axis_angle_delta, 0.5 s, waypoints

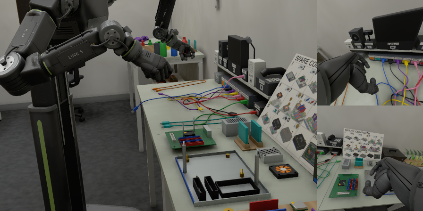R 424 -298 262, 4 50 -87, 100 -9 0, 8, tips 15 25 91, 15 55 92, 5 36 62, -8 34 56, -18 33 50. L 417 421 179, 38 -25 -89, -54 -84 0, 18, tips 13 -18 91, 14 -61 92, 5 -37 62, -8 -34 55, -18 -33 50. Base. Camera 661 -1350 519, -22 93 -30, 98 21 -6

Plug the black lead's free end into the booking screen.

right position: -0.1 -0.4 -0.1; rotation: 1.00 0.04 -0.04 0.2; gripper: 0.8; index: 0.0 0.0 0.0; middle: 0.0 0.0 0.0; ring: 0.0 0.0 0.0; little: 0.1 -0.1 0.0
left position: -0.1 -0.4 0.2; rotation: 0.97 -0.22 0.03 0.3; gripper: 1.8; thumb: 0.0 0.0 0.0; index: -0.1 0.0 0.0; middle: 0.0 0.0 0.0; ring: 0.0 0.0 0.0; little: 0.1 0.0 0.0
base: 2.8 -12.2 -15.4
